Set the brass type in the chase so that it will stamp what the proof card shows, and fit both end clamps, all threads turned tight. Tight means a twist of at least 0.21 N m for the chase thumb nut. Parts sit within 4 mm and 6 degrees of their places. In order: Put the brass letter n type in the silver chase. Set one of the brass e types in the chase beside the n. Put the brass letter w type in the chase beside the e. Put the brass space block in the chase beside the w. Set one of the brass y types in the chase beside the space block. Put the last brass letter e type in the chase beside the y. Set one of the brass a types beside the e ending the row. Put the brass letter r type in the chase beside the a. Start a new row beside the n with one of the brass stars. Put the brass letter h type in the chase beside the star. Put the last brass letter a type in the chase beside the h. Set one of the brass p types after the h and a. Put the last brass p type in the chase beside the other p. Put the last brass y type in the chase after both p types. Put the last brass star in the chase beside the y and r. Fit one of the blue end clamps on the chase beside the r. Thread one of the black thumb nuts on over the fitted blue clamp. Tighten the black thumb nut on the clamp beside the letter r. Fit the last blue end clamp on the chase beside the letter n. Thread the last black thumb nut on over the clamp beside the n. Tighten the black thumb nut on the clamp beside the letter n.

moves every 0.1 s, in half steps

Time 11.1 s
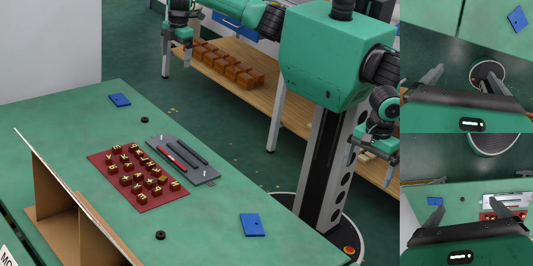C531 R498701707500600500569500428110e501661799 L630704558500600500431500572110e722664571

R502498501 L502498501
B505500503
B516500510
B530501520
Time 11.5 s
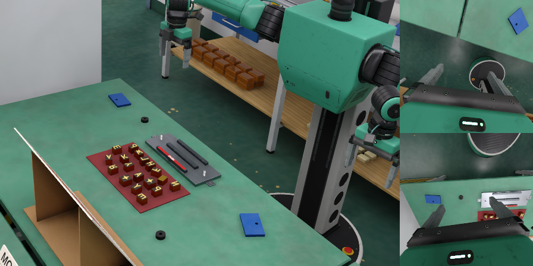C531 R497700704500600500570500429110e498660795 L631704557500600500430500572110e721664570

B542501527
B548501531
R500500500 B548501531
B542501527
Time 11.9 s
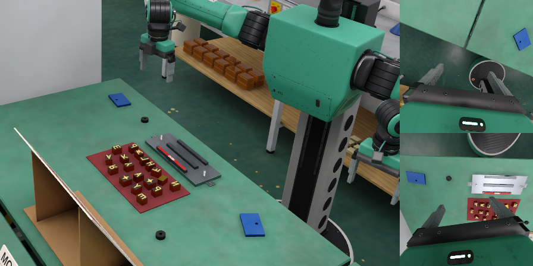C531 R482701672500600501577500436110e478660768 L630705539500600501424500564110e720664563

B530501520
B516501511
hold
hold
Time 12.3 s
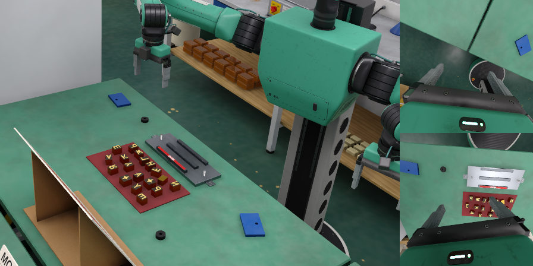C531 R480701665500600500578500438110e470661756 L632704535500600500422500562110e721664561

hold
hold
hold
hold
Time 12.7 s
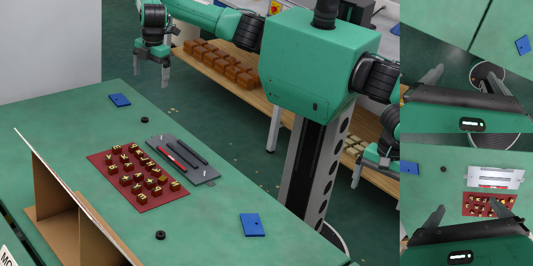C531 R480701664500600501578500438110e470660756 L632704535500600500422500562110e720664561

hold
hold
L501498503
R500500500500500500460
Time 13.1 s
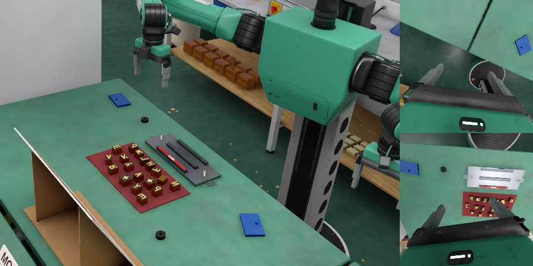C531 R480701665500600500578500438110e470661756 L632704535500600500422500562110e720664561

R506508487500516500460
R515520469500536500460
R524536445500552500460
R534550423498562499469
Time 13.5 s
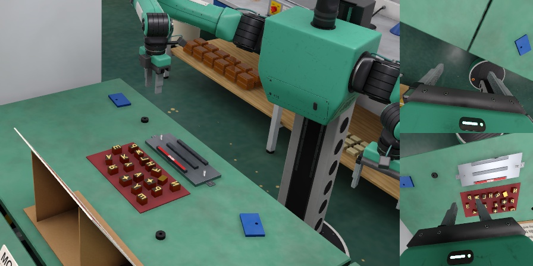C531 R484707655500600501557501418036e468659749 L632704535500600500422500562110e720664561

R538558412498564499500e477482403
R538560410500566500500e480486393
R538560412500568500500e485490391
R538560412498568499500
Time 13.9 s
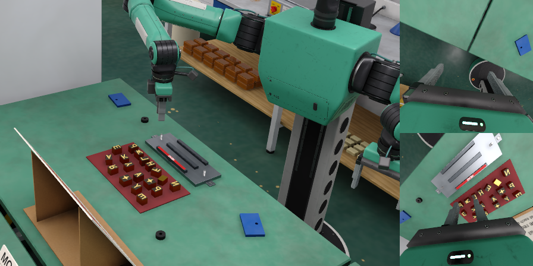C531 R491720636500600501510501401036e464656727 L632704535500600500422500562110e720664561

R538560412498568499500
R538560410497568501500
R538560410497566501500
R538560410498566499500e516516388
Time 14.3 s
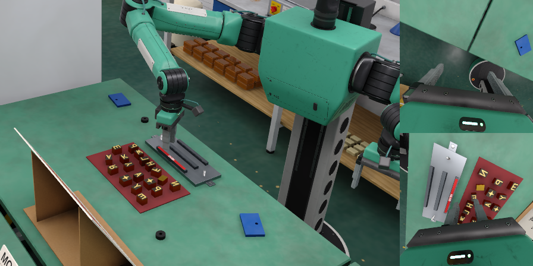C531 R500734616500600501461501408036e464658703 L632704535500600500422500562110e720664561

R535556417500568500500
R532550424500568500500
R526540441497558501500
R517530459497546501500
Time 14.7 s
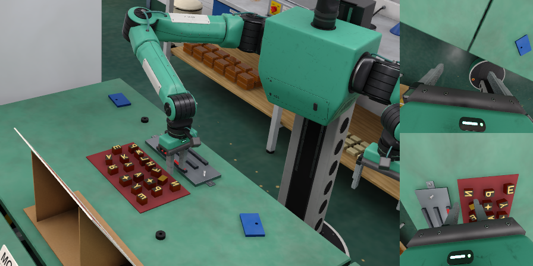C531 R506743602500600501427501432036e469663683 L632704535500600500422500562110e720664561

R508518479497528501500
R503508495
R500502500
R499502502
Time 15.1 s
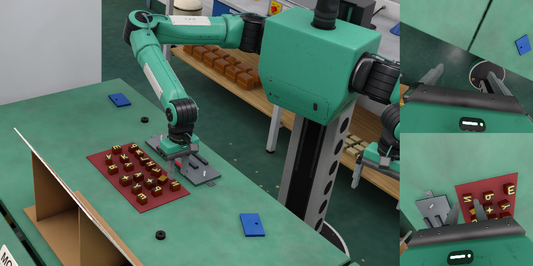C531 R507746599500600500419500442036e470664680 L632704535500600500422500562110e721664561

hold
hold
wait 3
R500496504
hold
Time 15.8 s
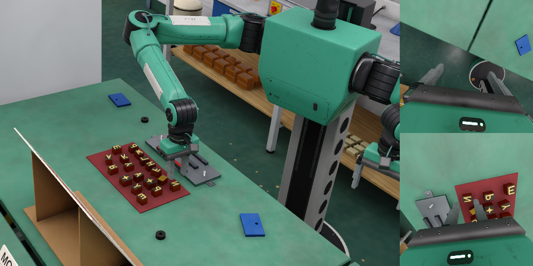C531 R507746599500600500419500442036e470664680 L632704535500600500422500562110e721664561

hold
hold
R498518499501504498500
R498536495501506498500
R500540496
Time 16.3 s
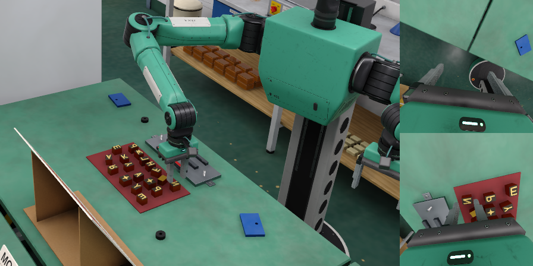C531 R506749598500600500418501443036e470667679 L632704535500600500422500562110e721664561

R500534500
R499522502e503506493
R501512503500500500464e502504492 Le495496497
Re503502495
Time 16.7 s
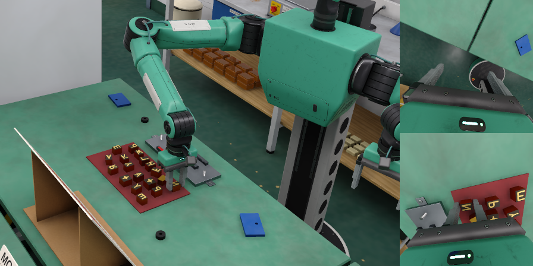C531 R506756598500600501417501444027e470669678 L632704535500600500422500562110e720665561

hold
hold
R499494502 L499496502
R499470502
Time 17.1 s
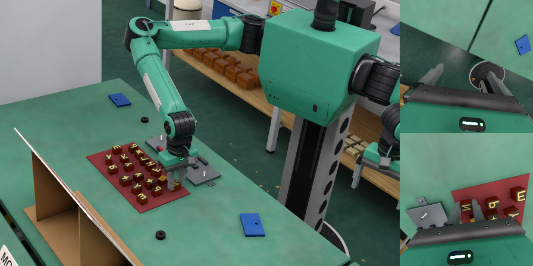C531 R506755598500600501417501444027e470669678 L632704535500600500422500562110e720665561

R499446506
R498444528
R498456555
R497472585500498500500
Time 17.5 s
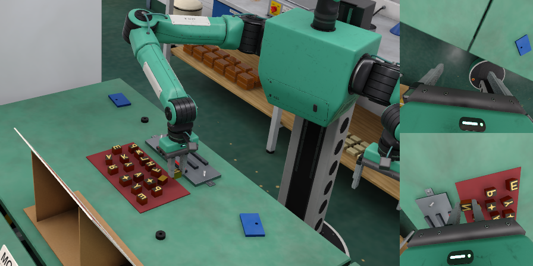C531 R506745603500600500417500444027e468663684 L632704535500600500422500562110e720665561

R498484607500496500500
R497494618e477490600
R496496620500498500500
R498498621
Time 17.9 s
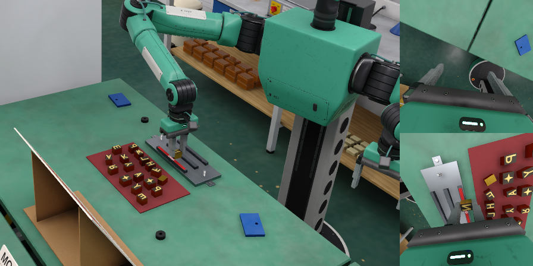C531 R505743627500600499419500442027e463661706 L632704535500600500422500562110e720664561

R499500619502498501500
R497500609502496501500
R498500597
R500504575501498498500e508508577
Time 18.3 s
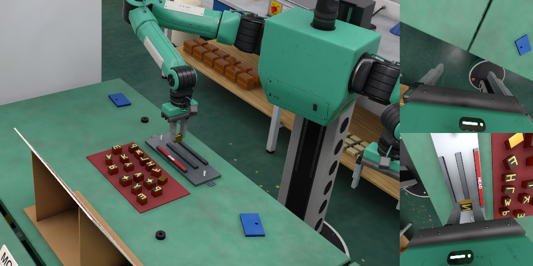C531 R505744648500600500420500440027e463664730 L632704535500600500422500562110e720665561

R500508551
R499508526
hold
R500502500
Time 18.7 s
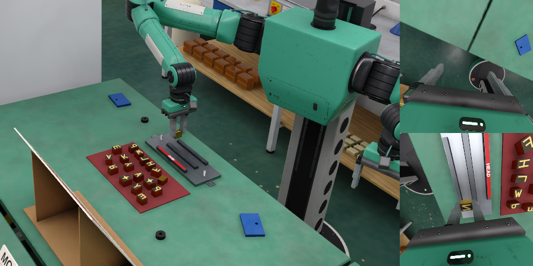C531 R505745657501600500420500440027e464665737 L632704535500600500422500562110e720664561

hold
hold
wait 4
R502500501
hold
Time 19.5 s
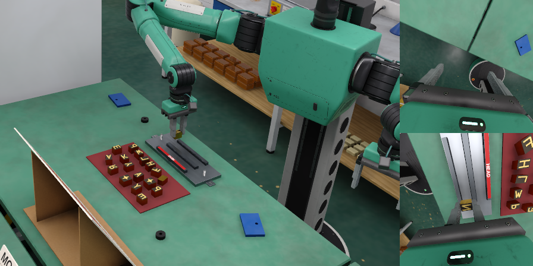C531 R505746657500600500420500440027e464665737 L632704535500600500422500562110e720664561

hold
hold
R501518503500498500500
R499536502
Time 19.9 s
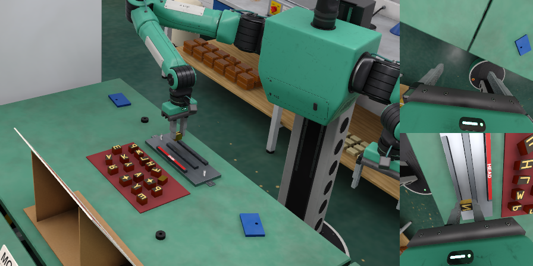C531 R505747657501600500421500439027e464666736 L632704535500600500422500562110e720664561

R496536503
R497524505
R498514508
R499508506
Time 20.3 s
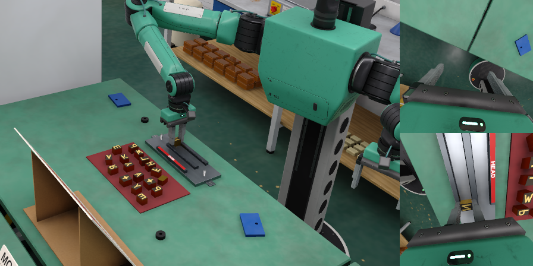C531 R504754658500600500421500439027e464669736 L632704535500600500422500562110e720664561

hold
R499502502500500500510
R499502502500500500509
hold
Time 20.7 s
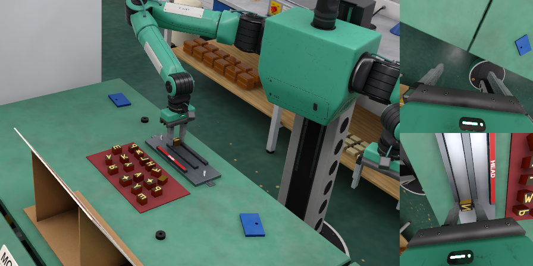C531 R504754658500600500421500439036e464669736 L632704535500600500422500562110e720664561

R501500503
R501496503
R501480503
R496462500
R477466493e503480504
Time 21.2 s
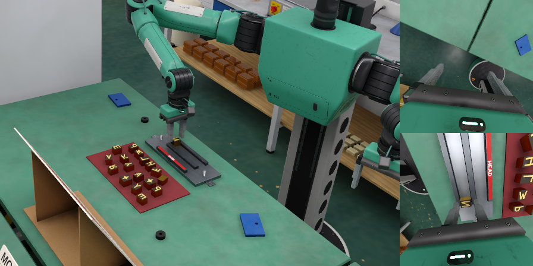C531 R503749657500600500421500439036e464668737 L632704535500600500422500562110e720664561

R450480483500502500500
R415492473
R392498466500502500500
R381500461499504502500
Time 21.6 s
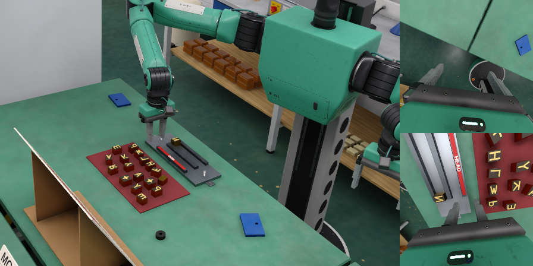C531 R484748651501600500420501440036e464666738 L632704535500600500422500562110e720664561

R383500462
R390502466499504502500e496492467
R405504468e495494464
R427506476499502502500
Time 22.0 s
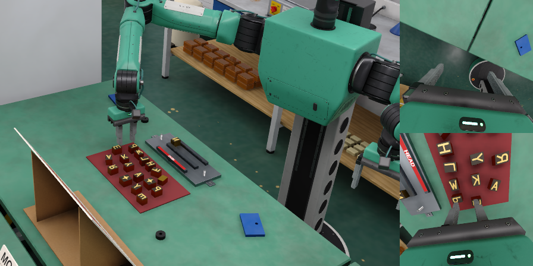C531 R461748643501600500418501442036e463665733 L632704535500600500422500562110e720664561

R453508487
R476508495
R494504499
R502502501
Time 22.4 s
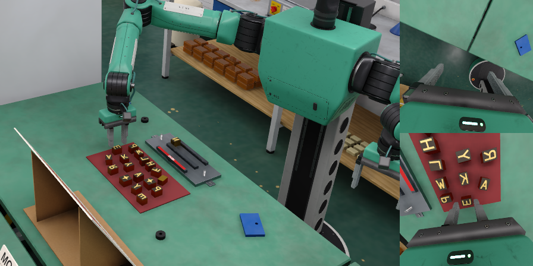C531 R457750642500600500418500443036e463666730 L632704535500600500422500562110e720664561

hold
R502500501
hold
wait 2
R503516499
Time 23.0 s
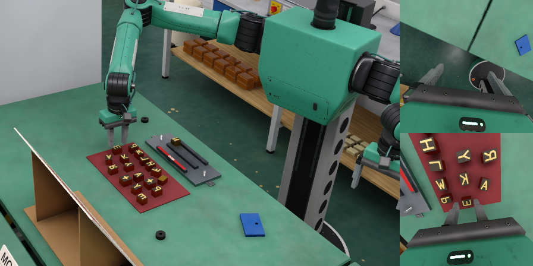C531 R457750642500600500418500443036e463666730 L632704535500600500422500562110e720664561

R502530496500498500500
R501526498
R500514500500498500464
R502504501
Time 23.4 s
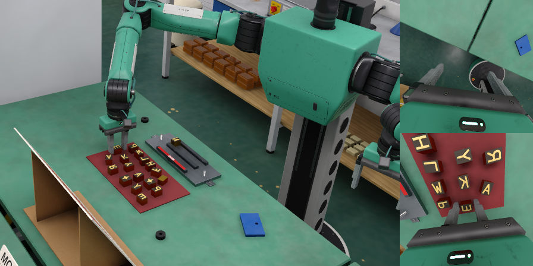C531 R457756641500600500419500442029e463668728 L632704535500600500422500562110e720664561

hold
hold
R501496503
R501472503
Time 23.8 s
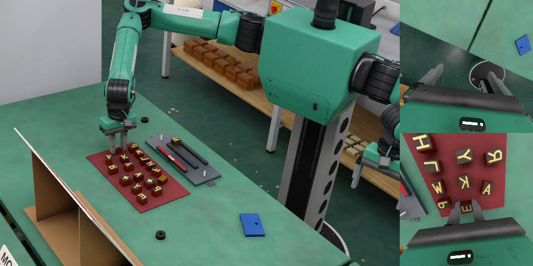C531 R457756641500600500419500441027e463668728 L632704535500600500422500562110e720664561

R505446503
R528444507
R558460514
R590476520500498500500e503488517
